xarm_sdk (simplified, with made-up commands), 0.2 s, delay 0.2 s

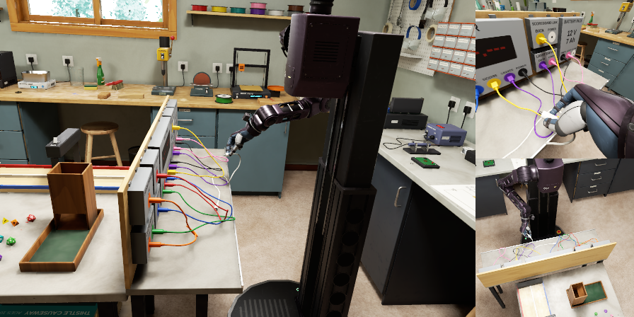R 270 -191 130, 41 41 -82, 50 -85 -17, 1, tips 16 31 104, 13 51 105, 6 38 54, -9 36 48, -19 35 44. Base. Camera 353 1042 611, -9 -92 -38, -100 7 6
arm.set_servo_cartesian([269.8, -190.9, 130.4, -168.0, -33.1, 23.8])
arm.set_gripper_position(14)
arm.move_thumb(16.1, 30.6, 104.1)
arm.move_index(13.0, 51.4, 105.3)
arm.move_middle(5.5, 37.6, 54.0)
arm.move_ring(-8.7, 36.0, 48.1)
arm.move_little(-18.7, 35.0, 43.5)
base.move(0.0, 0.0, 0.0)

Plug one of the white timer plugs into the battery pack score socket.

arm.set_servo_cartesian([270.3, -192.3, 129.7, -167.9, -33.2, 23.8])
arm.set_gripper_position(0)
arm.move_thumb(15.9, 37.0, 102.2)
arm.move_index(14.0, 44.8, 103.3)
arm.move_middle(5.4, 37.8, 53.7)
arm.move_little(-18.1, 35.1, 43.3)
base.move(0.0, -59.2, 0.0)
